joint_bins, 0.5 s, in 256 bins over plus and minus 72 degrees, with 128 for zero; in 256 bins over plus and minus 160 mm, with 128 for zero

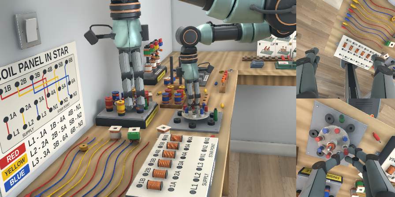R joints -7 9 98 13 -92 -90, 370 -275 886, -3 6 -100, -2 100 6, 1, tips 0 -10 145, 12 12 147, -12 5 145. L joints 39 -14 69 -11 -109 95, 599 129 1081, 0 0 -100, 0 -100 0, 126, tips 0 75 145, 12 -74 147, -12 -74 147. Torso joints 915. Base. Camera 639 792 1288, -10 -94 -32, -99 13 -5

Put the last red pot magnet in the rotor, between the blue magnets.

129 127 120 128 133 126 0 128 128 128 128 128 128 128 128 128 128 128 128 128 128 128 255 128 128 128 128 128 128 128 128 128 128 128 128 128
